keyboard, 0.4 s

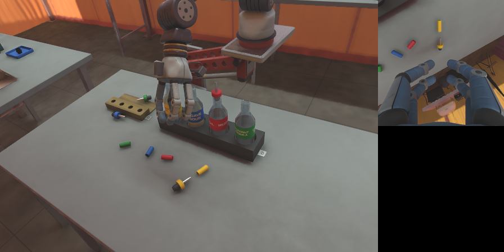R -94 406 499, -15 81 -56, 59 -38 -71, 23, tips 19 -19 147, 18 20 146, -18 19 146, -18 -19 146. Base. Camera 582, -9 66 75, 99 13 0

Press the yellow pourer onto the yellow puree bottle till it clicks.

> f40 s24 i11 q4 l11
